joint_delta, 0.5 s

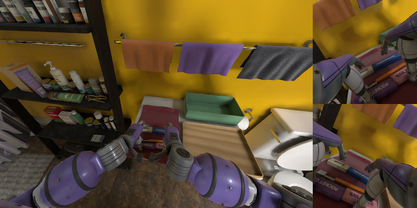R joints 59 29 -77 122 -14 -80 84, 435 10 37, 28 17 -94, 96 0 28, 96, tips 15 -12 123, 24 106 124, 7 107 126, -10 41 66. L joints 25 41 -36 131 -7 -60 60, 425 122 37, 27 -17 -95, -96 0 -27, 96, tips 15 13 123, 24 -106 124, 7 -106 126, -10 -40 66. Torso joints 410. Base. Head 9 45. Camera 174 13 534, 70 11 -70, 16 -99 0

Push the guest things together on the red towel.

R511497510480517516495500t500500500i500500500m500500500r500500500 L538495491471522503496500t500499501i500500500m500500500r500500500 B500500500 E501500
